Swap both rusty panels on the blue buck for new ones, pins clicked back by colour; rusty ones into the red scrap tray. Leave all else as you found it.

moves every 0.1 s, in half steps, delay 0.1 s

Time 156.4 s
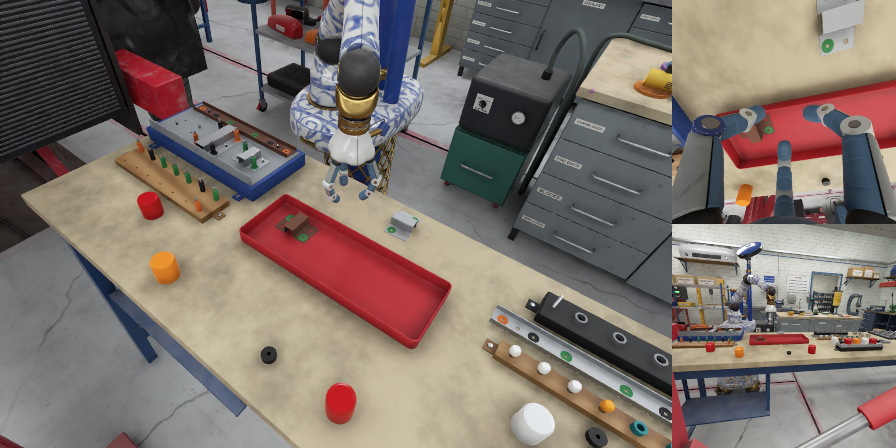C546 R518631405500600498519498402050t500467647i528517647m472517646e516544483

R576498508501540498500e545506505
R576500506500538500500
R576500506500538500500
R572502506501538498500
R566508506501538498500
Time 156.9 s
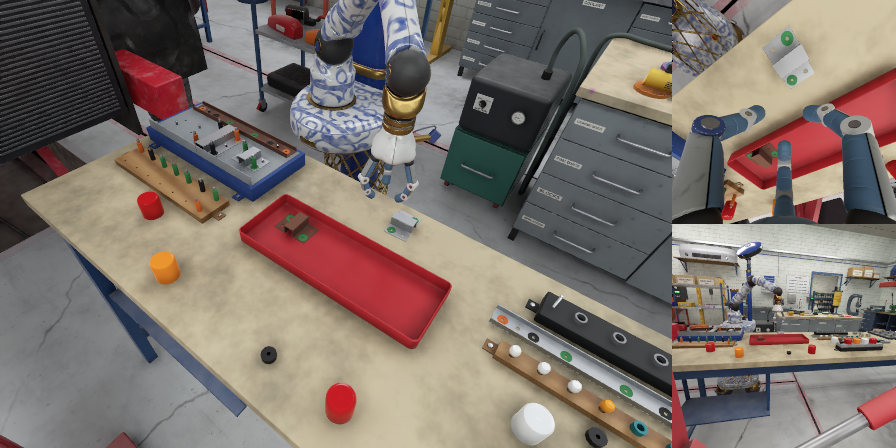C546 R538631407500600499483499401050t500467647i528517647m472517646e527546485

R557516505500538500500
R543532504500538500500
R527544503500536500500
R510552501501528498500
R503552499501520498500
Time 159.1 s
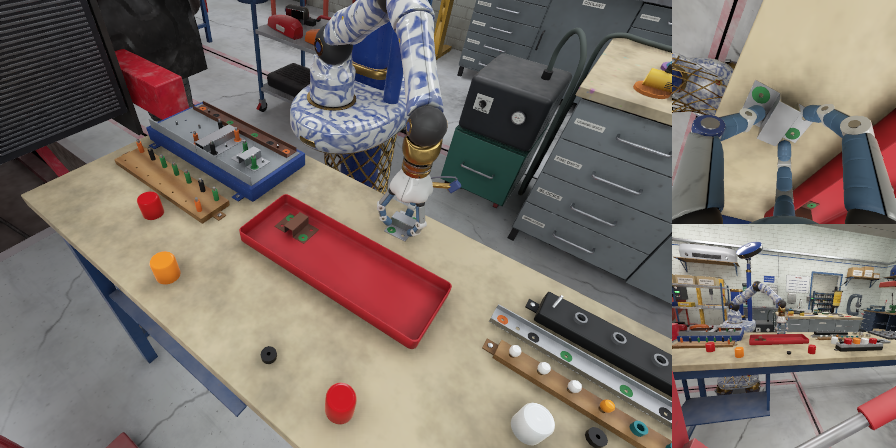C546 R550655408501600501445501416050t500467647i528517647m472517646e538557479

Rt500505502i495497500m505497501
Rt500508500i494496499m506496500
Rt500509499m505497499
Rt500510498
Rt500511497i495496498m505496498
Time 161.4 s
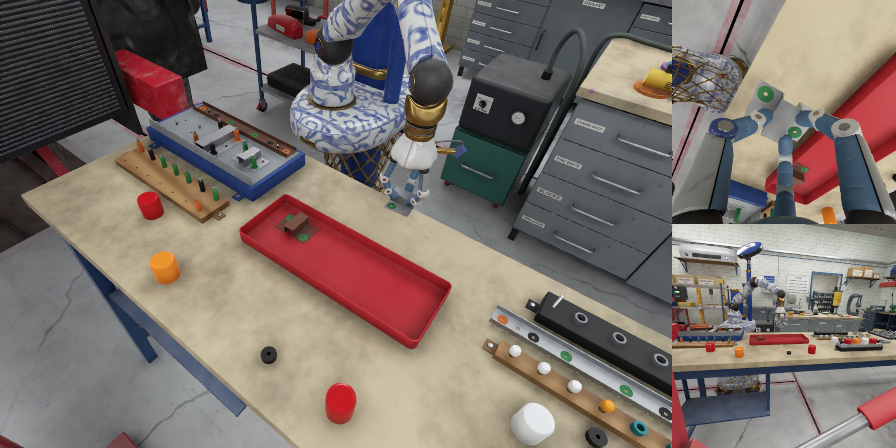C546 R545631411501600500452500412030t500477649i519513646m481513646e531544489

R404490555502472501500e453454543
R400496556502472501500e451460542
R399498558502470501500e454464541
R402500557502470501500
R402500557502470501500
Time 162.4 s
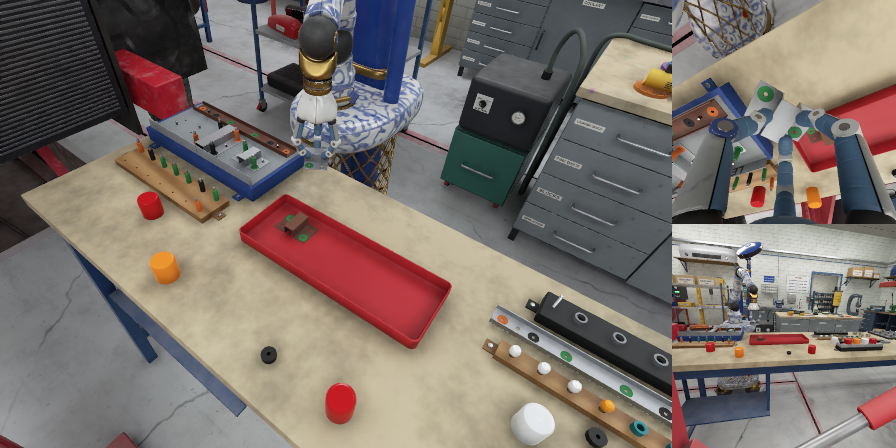C546 R495629439501600499501499400030t500477649i519513646m481513646e509528509

R402498557502470501500
R402498557501472503500
R400498556501472503500
R402498557500470500500
R402498557500470500500
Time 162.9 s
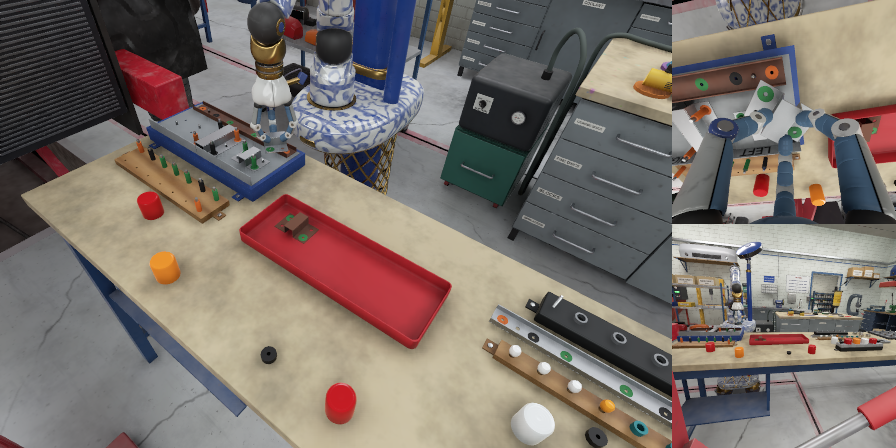C546 R466629455501600500530499405030t500477649i519513646m481513646e500526516

R402500557501470503500
R402500555501470503500e480504491
R402500557501470503500e477508486
R402498555501472503500
R402498557502472501500
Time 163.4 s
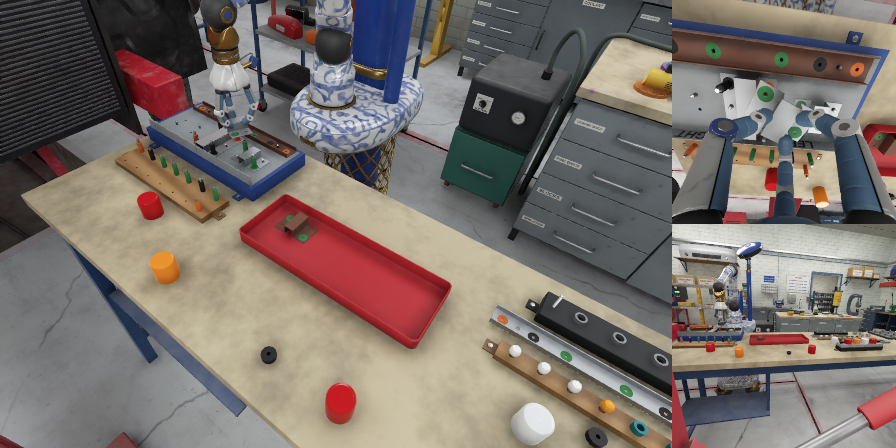C546 R442629468501600499553499415030t500477649i519513646m481513646e495527515

R402498557500470500500
R402500555499470502500
R404502555501470503500
R412508552501474503500
R434526538499480502500
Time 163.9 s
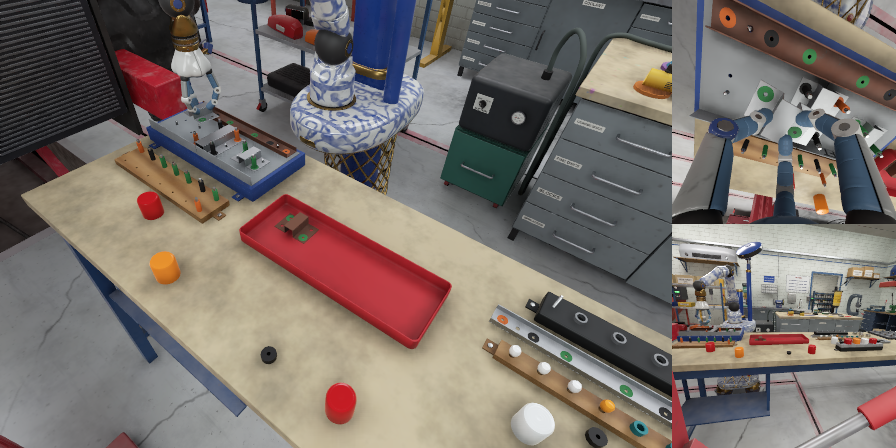C546 R416629483501600499573499432030t500477649i519513646m481513646e483531511

R457540525499486502500
R480540510
R495530502e489512483
R500516500
hold
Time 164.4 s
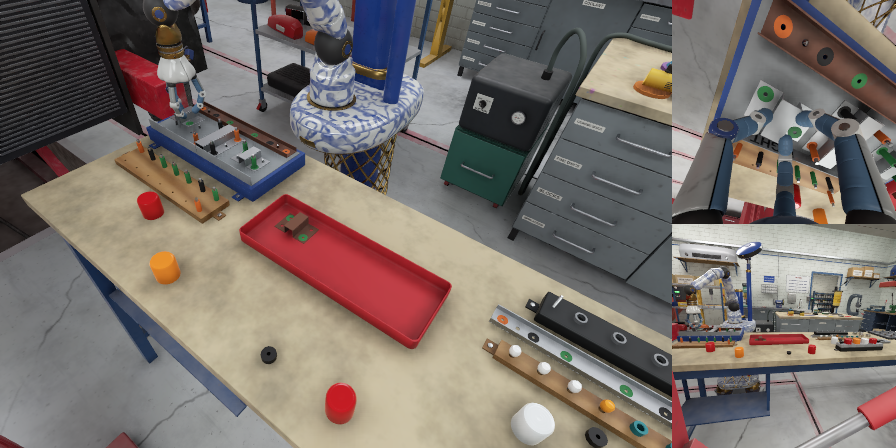C546 R405638489500600499580499440030t500477649i519513646m481513646e473536507

hold
hold
R501498498504500501500
R500500500505500504500
R500500500506498506500
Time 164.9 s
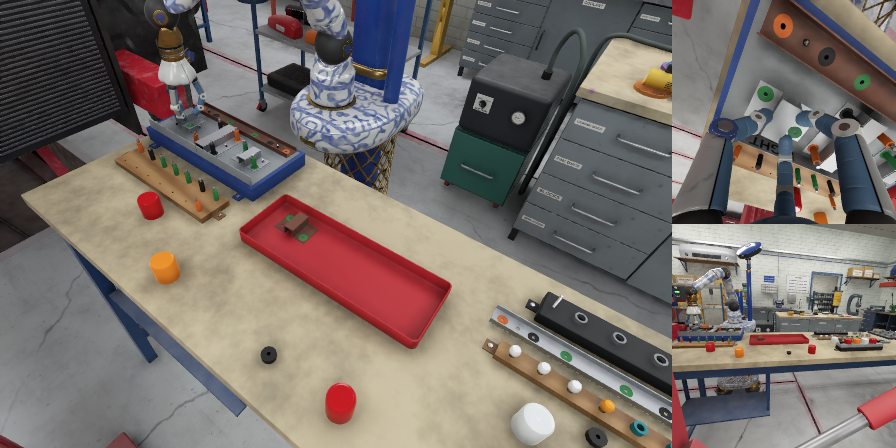C546 R405639489499600501580501440030t500477649i519513646m481513646e474536506

R500500500506500506500
R501504498
R500510500502500501500
R500512500
R500514500
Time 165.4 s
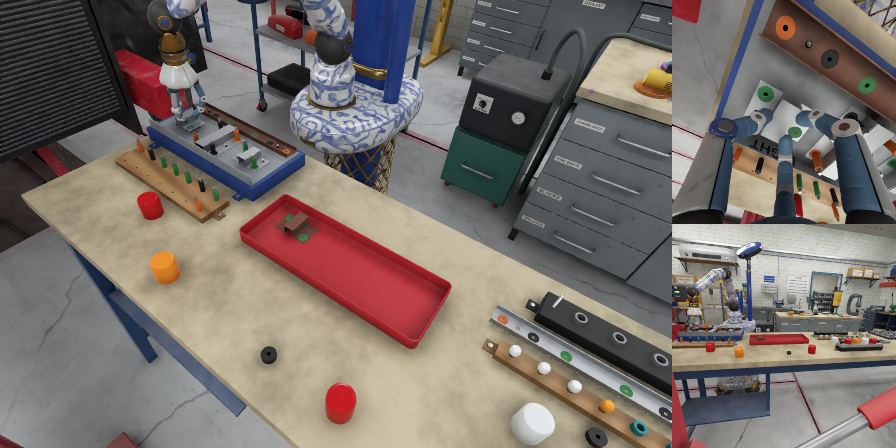C546 R405641489496600504580505441030t500477649i519513646m481513646e475536505

R500514500
R500512500
R500508500
hold
hold
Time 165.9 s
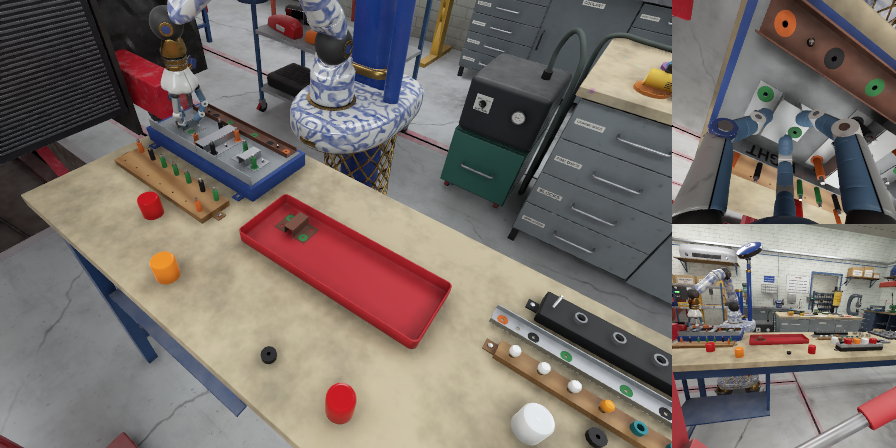C546 R405643489496600504580505441030t500477649i519513646m481513646e473537504

hold
Rt500495498i505503500m495503500
Ri509506503m491506503
Rt500495498i509506503m491506503
Rt500492499i510506502m490506502
Ri510505502m490505502
Rt500497500i511504501m489504501
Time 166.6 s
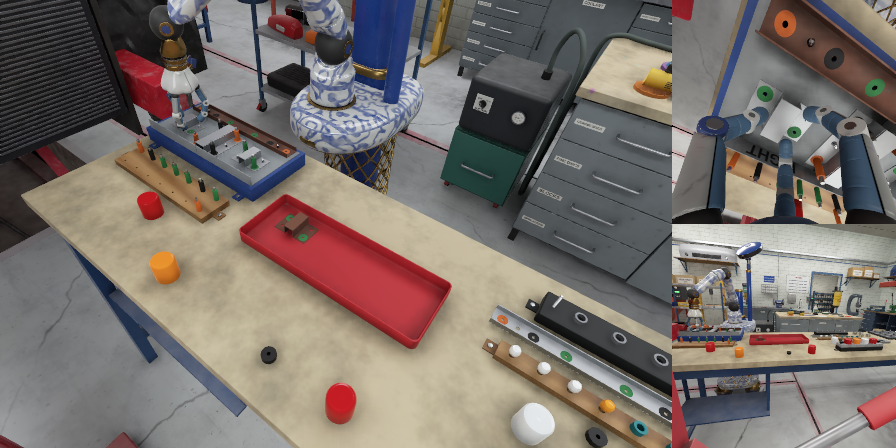C546 R405643489496600504580505441053t500468647i529520649m471520649e473537504

Ri511504501m489504501
Rt500502500i511505500m489505500
Ri510505500m490505500
Ri510505499m490505499
Ri510505499m490505499
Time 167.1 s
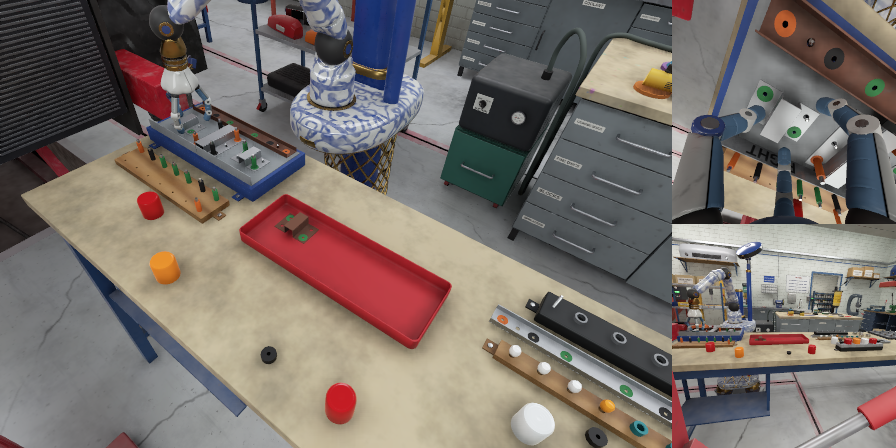C546 R405643489496600504580505441076t500468646i546527650m454527650e473537504

Ri510506499m490506499
R500496500i510506498m490506498
R500482500i508505498m491505498
R500466500i507504499m493504499
R500456500500504500500
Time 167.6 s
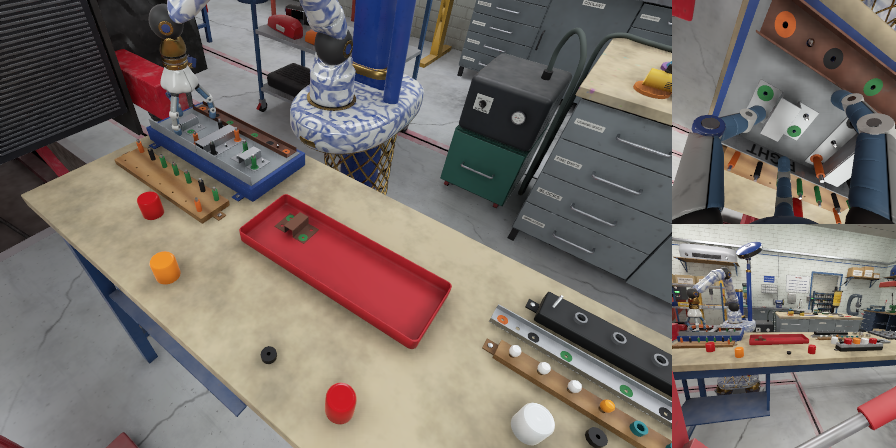C546 R405641489496600504580506441098t500468646i560535648m440535648e475536505

R500452500498510499500i504502499m496502499
R506462500498522499500i504502499m496502499
R515474501498532499500
R523486502498538499500m497502500
R531492502498540499500i502501500m498502500
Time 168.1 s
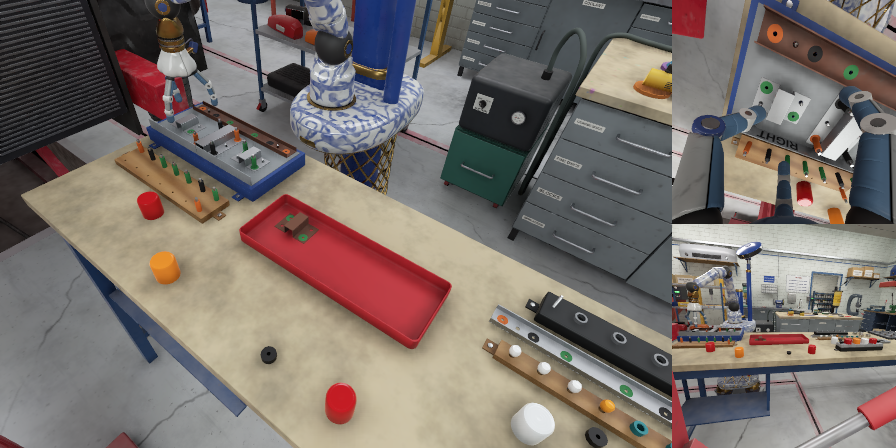C546 R407631489497600503568504427107t500468646i566538647m434538647e479533508

R535496502500540500500i502501500m497502500
R540500501500540500500i502501500
R538500501498540499500t500501500i502501500
R537498502498538499500
R537498502498538499500
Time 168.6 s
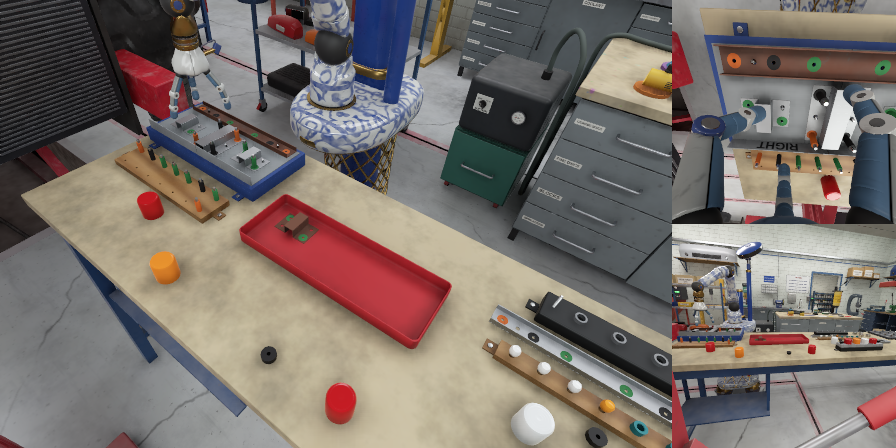C546 R417631489498600503537503407112t500468646i569540647m430541647e486530512

R540500501498540499500
R540500501499540497500t500501499e524490510
R538500501499540497500
R538500501498538499500
R539500503498538499500
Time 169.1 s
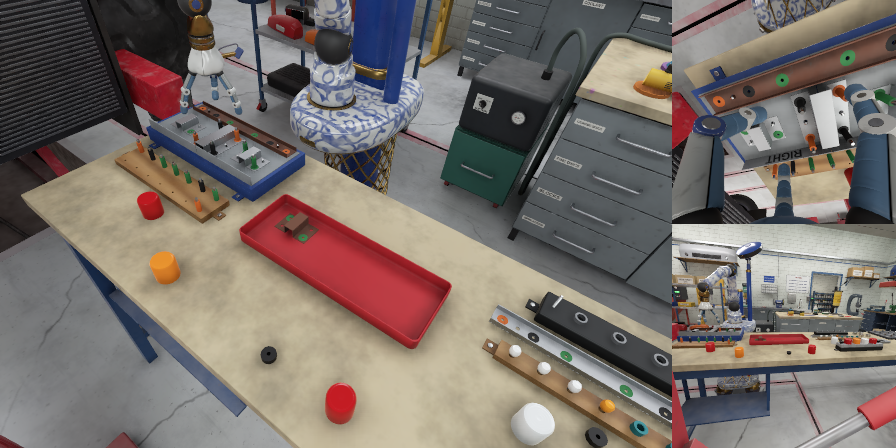C546 R427631490500600502501502400112t500470646i570540647m430541647e492527516

R539498503498540499500
R538500501498540499500
R538500501498538499500
R538500501498540499500
R535502502498540499500
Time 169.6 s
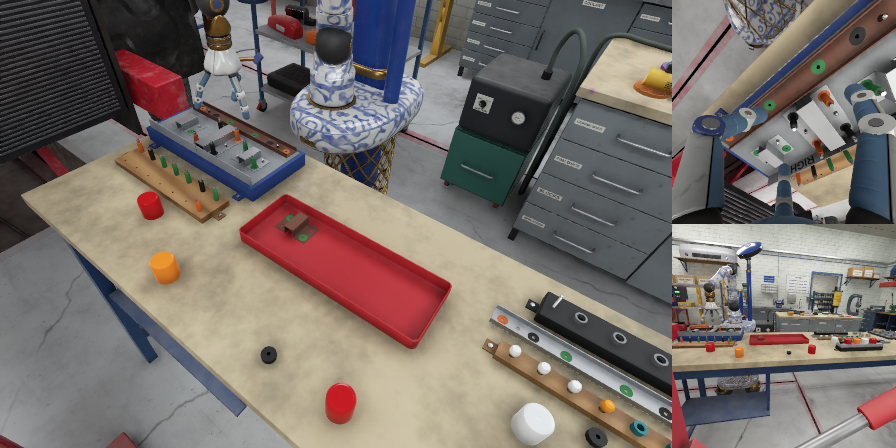C546 R438631490500600500465500406112t500470645i570540647m430541647e497524526

R529506502498536499500
R519516500498530499500
R511526500498522499500
R504530501501512498500
R502528501
